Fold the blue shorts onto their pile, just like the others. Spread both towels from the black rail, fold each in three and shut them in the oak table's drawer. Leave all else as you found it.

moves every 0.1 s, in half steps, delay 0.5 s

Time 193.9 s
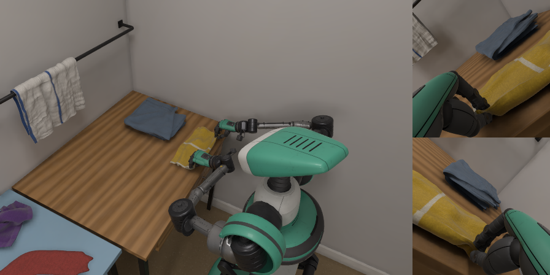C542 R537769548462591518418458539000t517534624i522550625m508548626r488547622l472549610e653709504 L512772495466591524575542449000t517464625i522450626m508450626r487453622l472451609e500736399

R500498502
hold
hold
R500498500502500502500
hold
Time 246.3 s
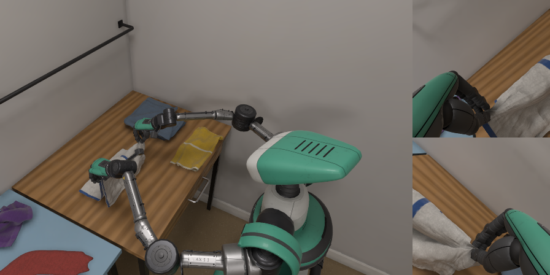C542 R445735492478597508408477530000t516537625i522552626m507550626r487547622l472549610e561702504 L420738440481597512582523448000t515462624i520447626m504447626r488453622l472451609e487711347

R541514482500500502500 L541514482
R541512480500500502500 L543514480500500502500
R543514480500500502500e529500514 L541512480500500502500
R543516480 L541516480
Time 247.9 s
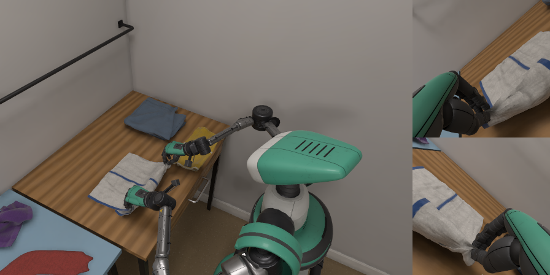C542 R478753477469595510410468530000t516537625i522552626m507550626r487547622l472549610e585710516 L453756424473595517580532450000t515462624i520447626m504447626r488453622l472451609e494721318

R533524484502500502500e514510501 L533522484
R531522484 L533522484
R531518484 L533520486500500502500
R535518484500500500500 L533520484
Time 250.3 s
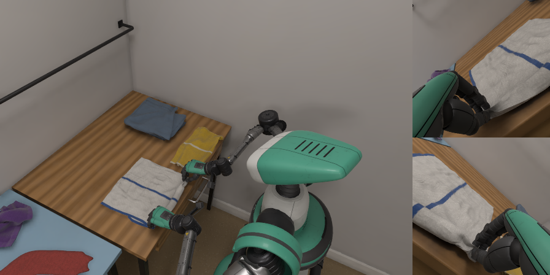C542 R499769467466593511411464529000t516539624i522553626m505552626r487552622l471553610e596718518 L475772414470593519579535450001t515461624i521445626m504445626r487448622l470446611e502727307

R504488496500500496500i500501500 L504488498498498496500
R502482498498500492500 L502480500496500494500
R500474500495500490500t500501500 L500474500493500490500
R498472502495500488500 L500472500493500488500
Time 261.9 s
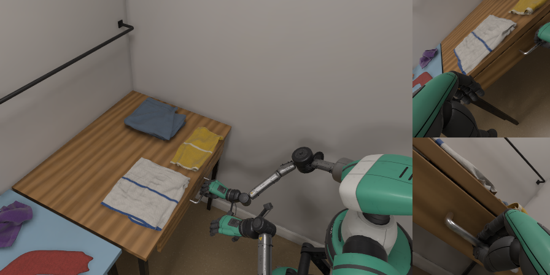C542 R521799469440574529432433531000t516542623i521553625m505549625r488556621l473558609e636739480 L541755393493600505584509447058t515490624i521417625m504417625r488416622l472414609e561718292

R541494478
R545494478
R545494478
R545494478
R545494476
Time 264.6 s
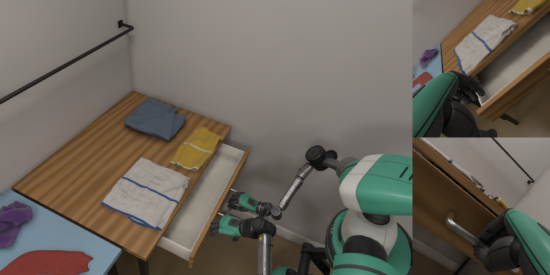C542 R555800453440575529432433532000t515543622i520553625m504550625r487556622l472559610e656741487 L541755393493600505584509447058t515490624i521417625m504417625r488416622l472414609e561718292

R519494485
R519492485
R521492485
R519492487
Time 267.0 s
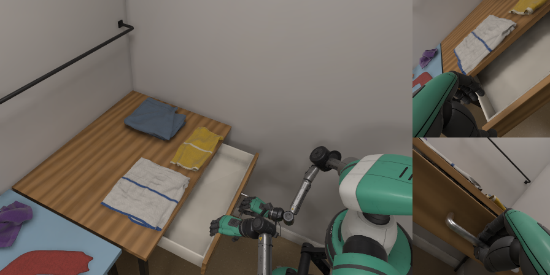C542 R568800447440575529433433532000t515543622i520553625m504550625r487556622l472559610e662743487 L541755393493600505584509447058t515490624i521417625m504417625r488416622l472414609e561718292

R519492485
R519492485
R519492485
R519492485
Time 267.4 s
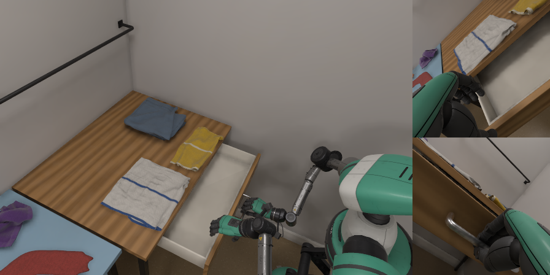C542 R570800446440575529432433532000t515543622i520553625m504550625r487556622l472559610e663743487 L541755393493600505584509447058t515490624i521417625m504417625r488416622l472414609e561718292

R519492485
R519492485
R519492485
R519492485
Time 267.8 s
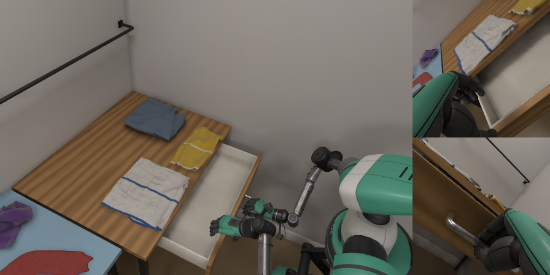C542 R573800445440575529433433532000t515543622i520553625m504550625r487556622l472559610e664743487 L541755393493600505584509447058t515490624i521417625m504417625r488416622l472414609e561718292

R519492485
R519492485
R519492485
R519492485
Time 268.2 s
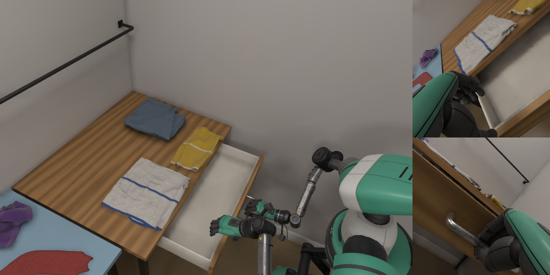C542 R575800444440575529433433532000t515543622i520553625m504550625r487556622l472559610e665744487 L541755393493600505584509447058t515490624i521417625m504417625r488416622l472414609e561718292

R519492485
R521492485
R521492485
R519492485
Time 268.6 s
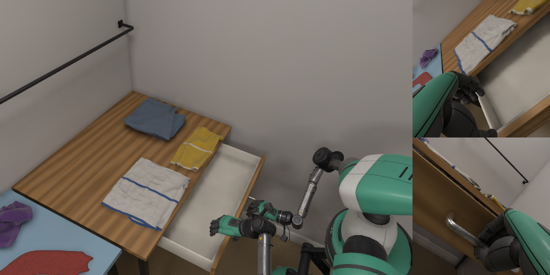C542 R577800443440575529433433532000t514543622i520553625m504550625r487556622l472559610e666744487 L541755393493600505584509447058t515490624i521417625m504417625r488416622l472414609e561718292

R519492485
R519492485
R519492485
R519492485
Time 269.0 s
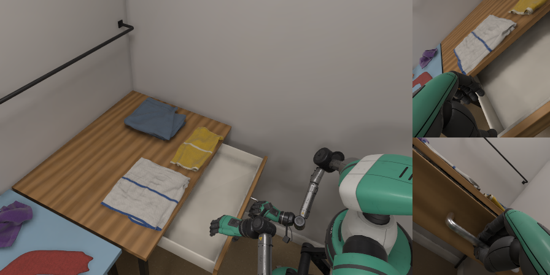C542 R579800442440575529433433532000t514543622i520553625m504550625r487556622l472559610e667744487 L541755393493600505584509447058t515490624i521417625m504417625r488416622l472414609e561718292

R519492485
R519492485
R519492485
R519492485
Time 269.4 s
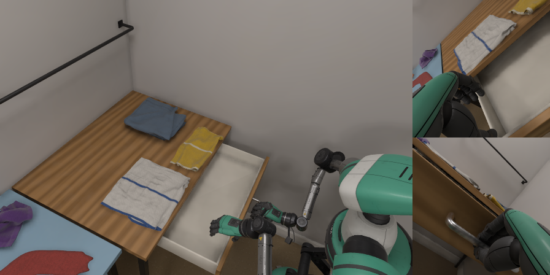C542 R582800441440575529433433532000t514543622i520553625m504550625r487556622l472559610e668745487 L541755393493600505584509447058t515490624i521417625m504417625r488416622l472414609e561718292

R519492485
R519492485
R521492485
R521492485
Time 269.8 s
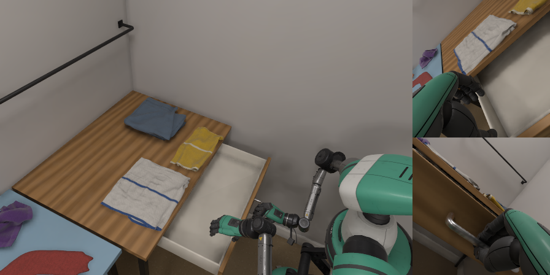C542 R584800440440575529433433532000t514543622i520553625m504550625r487556622l472559610e669745487 L541755393493600505584509447058t515490624i521417625m504417625r488416622l472414609e561718292

R517492485
R513492487
hold
hold
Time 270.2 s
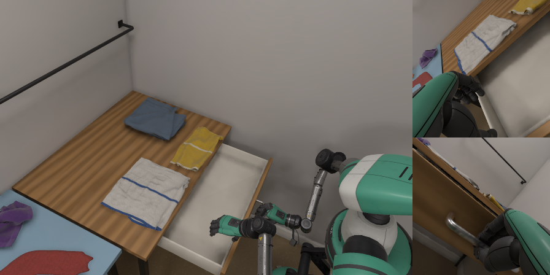C542 R586800439440575529433433532000t514543622i520553625m504550625r487556622l472559610e670745487 L541755393493600505584509447058t515490624i521417625m504417625r488416622l472414609e561718292

hold
R511490487
R515490487
R519490485
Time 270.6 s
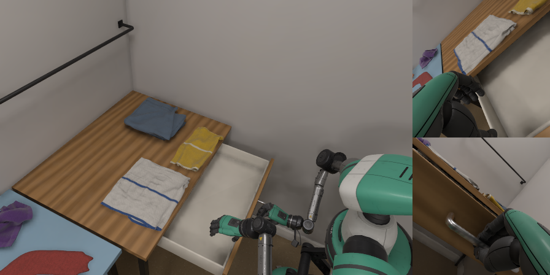C542 R588800438440575529433433532000t514543622i520553625m504550625r487556622l472559610e670746486 L541755393493600505584509447058t515490624i521417625m504417625r488416622l472414609e561718292

R521490485
R521490485
R519490485
R519490485
R519490485
R519490485
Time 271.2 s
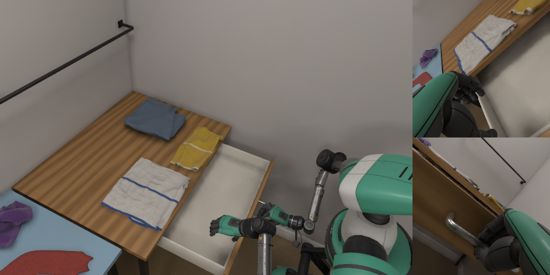C542 R589800438440575529433433532000t514543622i520553625m504550625r487556622l472559610e671746486 L541755393493600505584508447058t515490624i521417625m504417625r488416622l472414609e561718292

R519490485
R519490485
R519490485
R519490485
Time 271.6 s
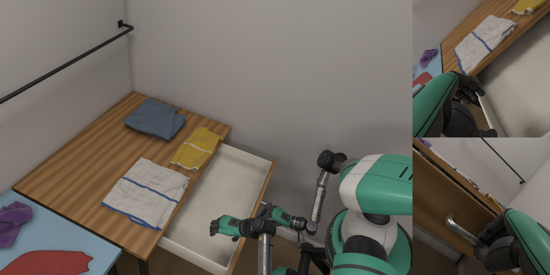C542 R591800436440575529433433532000t514543622i520553625m504550625r487556622l472559610e672746486 L541755393493600505584509447058t515490624i521417625m504417625r488416622l472414609e561718292

R519490485
R519490485500498500500
R519490485
R515490485
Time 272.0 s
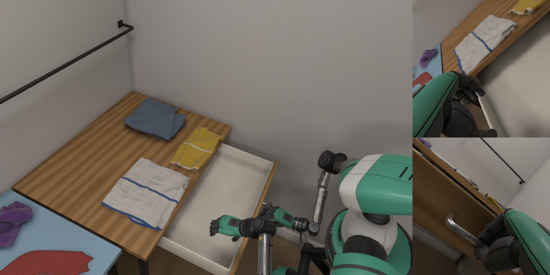C542 R594800435440575529433433532000t514543622i520553625m504550625r487556622l472559610e673747486 L541755393493600505584509447058t515490624i521417625m504417625r488416622l472414609e561718292

R511490487
hold
hold
R502498498500500500500
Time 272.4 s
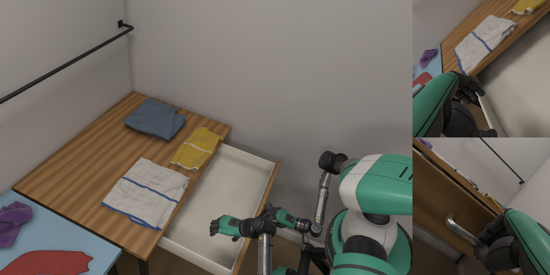C542 R596800434440575529432434532000t514543622i520553625m504550625r487556622l472559610e674747486 L541755393493600505584509447058t515490624i521417625m504417625r488416622l472414609e561718292

hold
hold
hold
R500500500500500500500
hold
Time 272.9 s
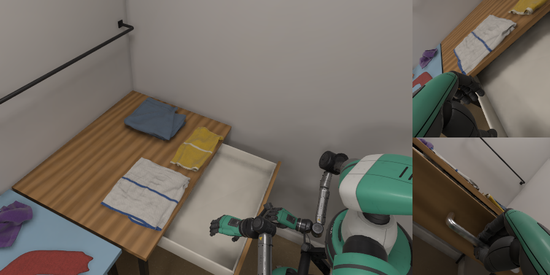C542 R597800434440575529432434531000t514543622i520553625m504550625r488555622l472559610e674747485 L541755393493600505584509447058t515490624i521417625m504417625r488416622l472414609e561718292

Rl501497499
hold
R500500500500500500500t504526485i500482492m501494497
hold
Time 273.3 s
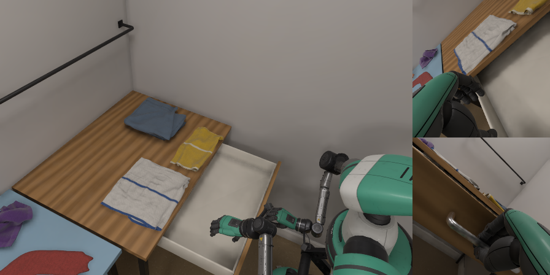C542 R597800434440575528432434531000t515543622i520553625m504549624r488554621l472559610e674747486 L542755393493600505584509447058t515490624i521417625m504417625r488416622l472414609e561718291

Rt504525485
Ri500482492m500494497l500497499
Rt503521487i501485493m500495497
R506492496t501509495i501495498m500499499r500499500l500499500
R511486489498502504500t499497499i499504501m500502500r500501500l500501500
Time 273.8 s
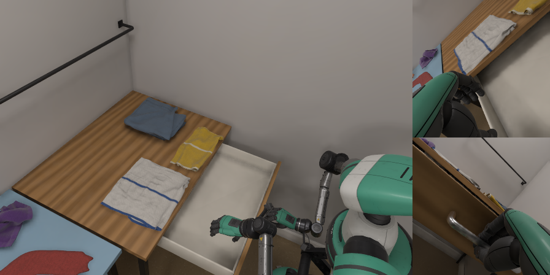C542 R596801434441575528431434530000t515545622i520553625m504548624r488553621l472559610e674747486 L542755393493600505584509447058t515490624i521417625m504417625r488416622l472414609e561718292

R511484487t498496500m500503501r500502500l500501500
R509486489t499497500i499503501m500502501r500501499l500502500
Rt500499500i498502500m500500499r500500499l500503500
Rt500499500i498503499m500501498r500501499l500504500
Rt500490502i499510499m500511499r500507499l500508500
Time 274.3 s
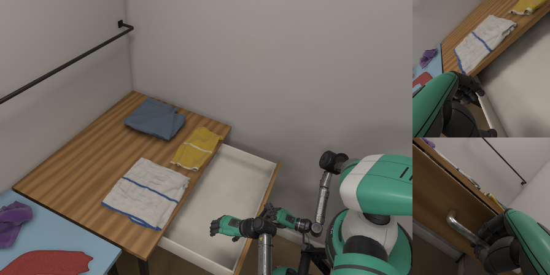C542 R596801434441575529431434531000t516544621i524553625m504548623r488552621l472560610e674747486 L542755393493600505584509447058t515490624i521417625m504417625r488416622l472414609e561718292

Rt501481502i500515499m500517498r500515500l501509500
Rt501483502i501513500m501516499r501513499l500509500
Rt500492501i501506500r500507500
Rm500502501r500501500
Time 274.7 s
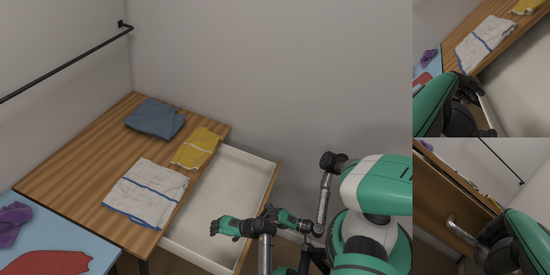C542 R597799433440575528432433532003t514538622i520558626m503555626r487559622l472563610e674747485 L542755393493600505584509447058t515490624i521417625m504417625r488416622l472414609e561718292

Rt500501501i500499500
hold
hold
R498500500t500501500
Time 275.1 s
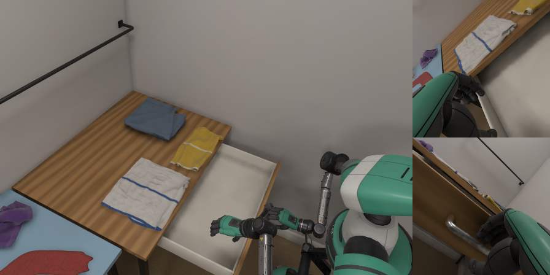C542 R598799433440574528433433532037t515521624i520573625m504572624r488573621l473573610e675747485 L542755393493600505584509447058t515490624i521417625m504417625r488416622l472414609e561718292

hold
R498498502
hold
hold
hold
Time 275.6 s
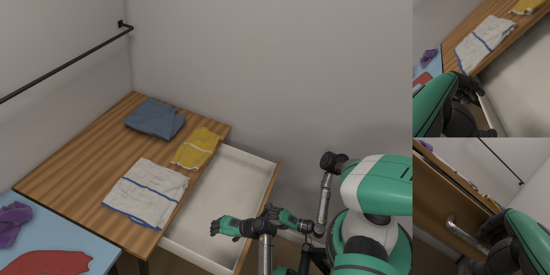C542 R598799433440574528433433532037t515521625i521572625m504573625r488573622l473574610e675747485 L542755393493600505584509447058t515490624i521417625m504417625r488416622l472414609e561718292

R504492498
R512482493
R520476491
R520476491
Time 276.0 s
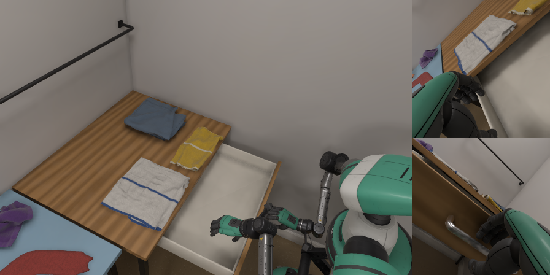C542 R597799433440574528433433532036t515521625i521572625m504573625r488573622l473574610e674747485 L542755393493600505584509447058t515490624i521417625m504417625r488416622l472414609e561718292

R514484493
hold
R502498500
hold
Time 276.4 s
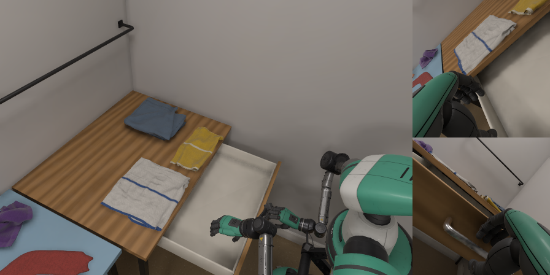C542 R599796432440574529433433532036t515521625i521572625m504573625r488573622l473574610e675747486 L542755393493600505584509447058t515490624i521417625m504417625r488416622l472414609e561718292

Ri500501500 Lm500499500r500499500
R496486500502500506500t500494500i500506500m500506500r500506500l500506500 Lt500501500i500499500
R490470505507500516500t500488500i500512500m500511500r500511500l500509500
R486458507509500522500m500510500r500510500l500511499
R484456509511500523500r500506500e490496503
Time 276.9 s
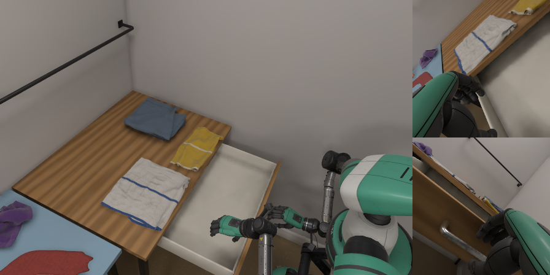C542 R601793431439574529433433532036t515521625i521572625m504573625r488573622l473574610e677746486 L542755393493600505584509447058t515490624i521417625m504417625r488416622l472414609e561718292

R484456509511500523500l500503500
R484456507511500523500
R486456507511500521500 L500500504502500502500
R490454507509500522500 L502500508502500504500
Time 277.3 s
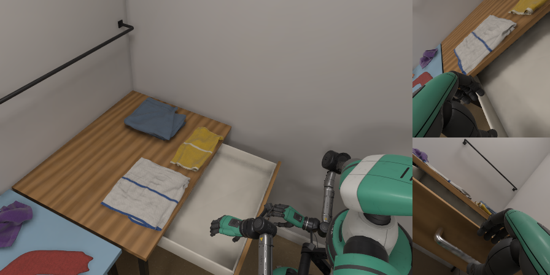C542 R600789432434569531438427529053t515513625i521581626m504581625r487581622l473582610e677746486 L542755393493600505584509447060t515491624i521416625m504416625r488416622l472414609e561718292

R494454506509500522500 L505500510504500506500
R494454506511500521500 L505498510504500508500
R494452506511500521500 L503498510504500508500
R492454508509500522500e492488508 L503500512504500508500
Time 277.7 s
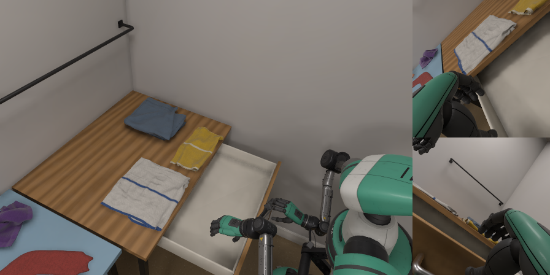C542 R597779434424554536451416523060t515509625i521584625m504584625r487585622l473587609e675745486 L542755393492600505584509447060t515491624i521416625m504416625r488416622l472414609e561718292

R485466525 L507502520504500508500
R473480548498500498500 L510502528507500510500
R465488564493500488500 L512504535509500514500
R466492568493500486500 L512504537509500514500
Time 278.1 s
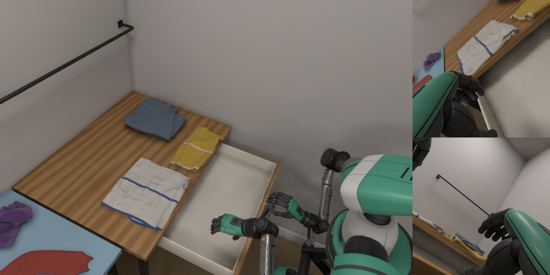C542 R595768435417538540465408516060t515509625i521584625m504584625r487585622l473587609e675744487 L542755395488599508584515447060t515491624i521416625m504416625r488416622l472414609e561719292

R468492566493500488500 L512504537509500514500
R467492564493500488500 L512506535507500514500
R467492564493502486500 L512506537509500514500
R472494566493502484500 L512506539509500514500e492514536
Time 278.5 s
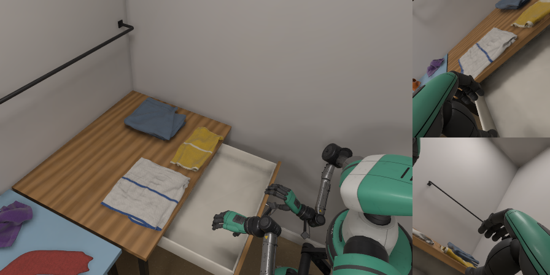C542 R591762443415534540470406515060t515509625i521584625m504584625r487585622l473587609e676739490 L543755400481597512583522448060t515491624i521416625m504416625r488416622l472414609e560721295

R476496565491500484500 L514508539509502514500
R478496565491500484500 L514508539509500514500
R475496563491500484500 L512508539509500512500
R475498561493500484500 L512508539507500512500
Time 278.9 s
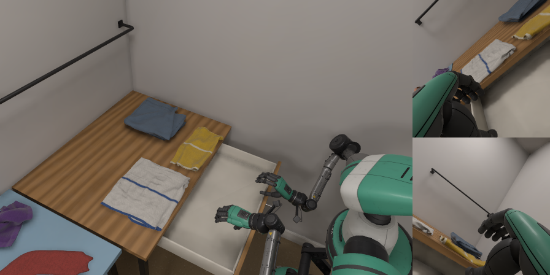C542 R583761457419544538461410519060t515509625i521584625m504584625r487585622l473587609e682728494 L546756408471594518580534450060t515491624i521416625m504416625r488415622l472414609e558725303

R482498543495502488500 L510506528505500510500
R493498520498502494500 L505504512
L500500502
hold
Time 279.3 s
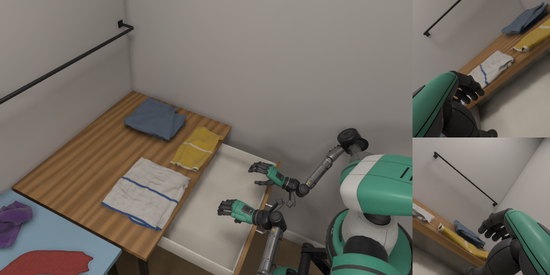C542 R577760471425555535450417524060t515509625i521584625m504584625r487585622l473587609e688719495 L548758417462589524576545452060t515491624i521416625m504416625r488415622l472414609e557729311

hold
hold
hold
R500502498
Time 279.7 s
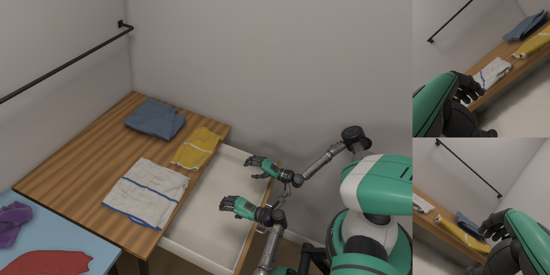C542 R574760478429562534444421527060t515509625i521584625m504584625r487585622l473587609e691715495 L549759422458587526573550454060t515491624i521416625m504416625r488415622l472414609e558732317

hold
hold
hold
B503501500
B510502500
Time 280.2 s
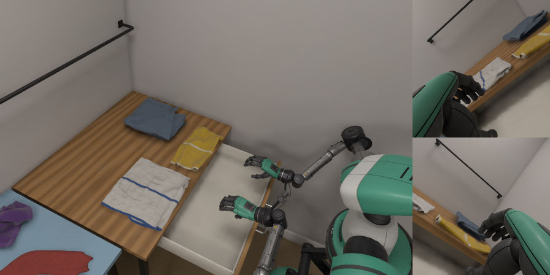C542 R574760478429562534444421527060t515509625i521584625m504584625r487585622l473587609e691715495 L549759422458587526573550454060t515491624i521416625m504416625r488415622l472414609e558732317

B518504500
L494504500 B526506500
B532507500
B536507500
B536508500
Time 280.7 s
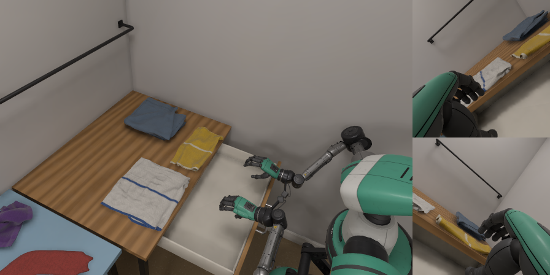C542 R574760478429562534445421527060t515509625i521584625m504584625r487585622l473587609e690716495 L549758422458587526573550454060t515491624i521416625m504416625r488415622l472414609e557732317

B535508500
B531507499
B526505499
B519504500
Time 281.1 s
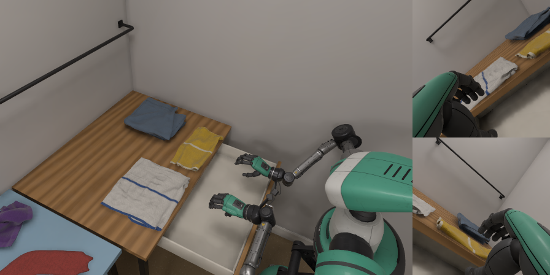C542 R562761481429562534444421527060t515509625i521584625m504584625r487585622l473587609e680716498 L537759425458587526573550454060t515491624i521416625m504416625r488415622l472414609e547732319

B510502501
hold
hold
hold
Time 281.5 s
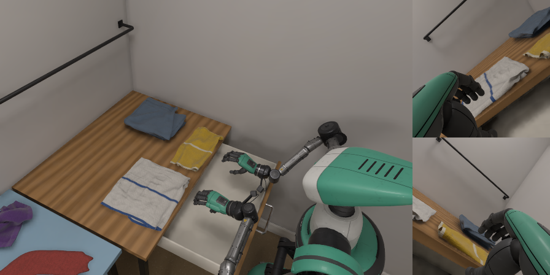C542 R547761484429562534444421527060t515509625i521584625m504584625r487585622l473587609e665716501 L522759428458587527573550453060t515491624i521416625m504416625r488415622l472414609e532732323

hold
hold
hold
hold
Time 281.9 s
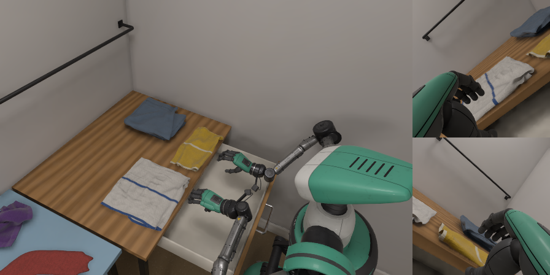C542 R543761485429562534444421527060t515509625i521584625m504584625r487585622l473587609e660716502 L518759429458587526573550454060t515491624i521416625m504416625r488415622l472414609e527732324

hold
R512500531498500498500 L512504533502496504500
R522502565498500496500 L522510567504494508500
R528502581498500494500 L527512583504492508500e511520600
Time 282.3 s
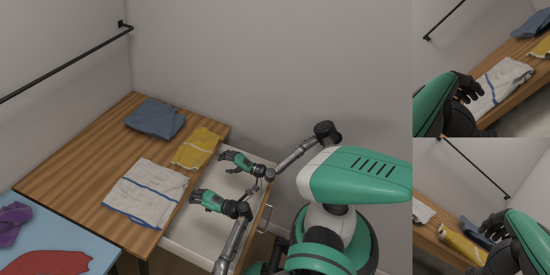C542 R544761485429562534444421527060t515509625i521584625m504584625r487585622l473587609e660716502 L518759429458587526573550454060t515491624i521416625m504416625r488415622l472414609e527732324

R528502579498500494500 L527512583504492508500e515514597
R526500575498500494500 L526510581505492510500e523514595
R526500575498500494500 L526512579505492510500e531514590
R526500575496500494500 L526510579506492508500e537510588
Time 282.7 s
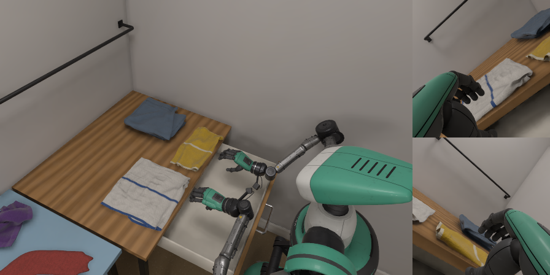C542 R545761489430563533443422527060t515509625i521584625m504584625r487585622l473587609e662714502 L520759433456586527573552455060t515491624i521416625m504416625r488415622l472414609e527733327

R526502575496500494500 L526512579506494508500e541508584
R522508573498500494500 L522516579504494508500e544506578
R518514571498500492500 L520520575505496510500e552508571
R514516569496500492500 L518524573505496510500e562520565
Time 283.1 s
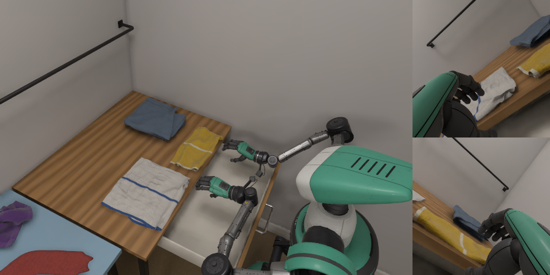C542 R551762506433567532440425528060t515509625i521584625m504584625r487585622l473587609e671707499 L525762451449582526572558462060t515491624i521416625m504416625r488415622l472414609e531737348

R514514565496500492500 L516522569504496508500e563518559
R508510540 L510514543e542510536
R503502514
hold
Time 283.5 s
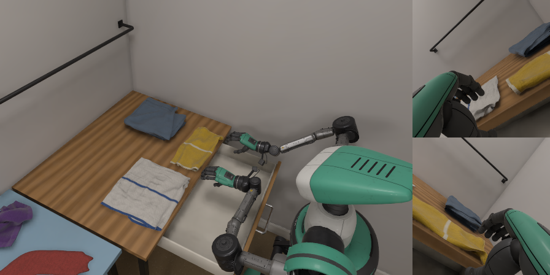C542 R556764522436571530436429530060t515509625i521584625m504584625r487585622l473587609e676703497 L530765468443578526571563468060t515491624i521416625m504416625r488415622l472414609e539739367

hold
hold
hold
L500502502
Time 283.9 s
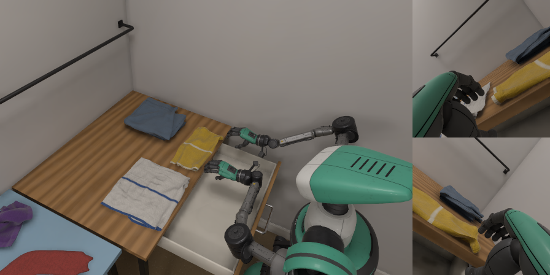C542 R558767533439574528433433532060t515509625i521584625m504584625r487585622l473587609e675703497 L533768480438574526568567471060t515491624i521416625m504416625r488415622l472414609e551742379

hold
hold
hold
R478502505498496496500t500497500i500503500m500503500r500503500l500503500 L481502513498506498500t500503500i500497500m500496500r500497500l500497500
